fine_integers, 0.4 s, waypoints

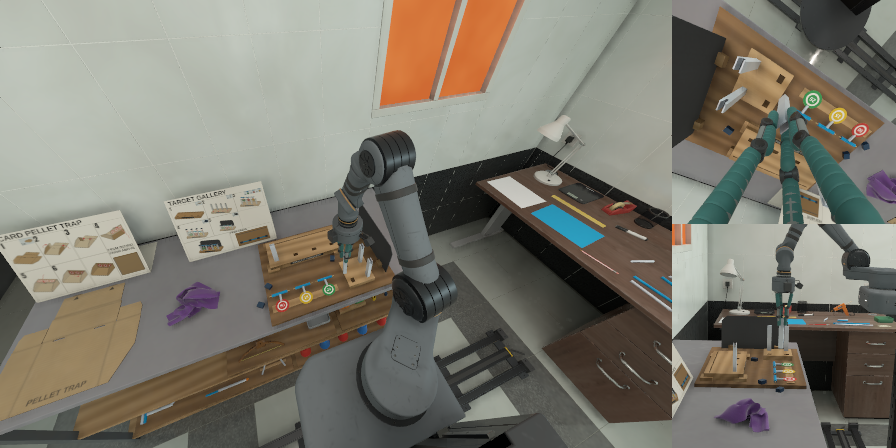R 484 -66 190, 1 0 -100, -97 25 -1, 17. Base. Camera 12 141 922, 64 -23 -73, -34 -94 0
48432,-6553,19006,-19201,24752,-37,1725,0,0,0

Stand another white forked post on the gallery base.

56644,1347,20093,-11625,29207,5,33,-1,5,0
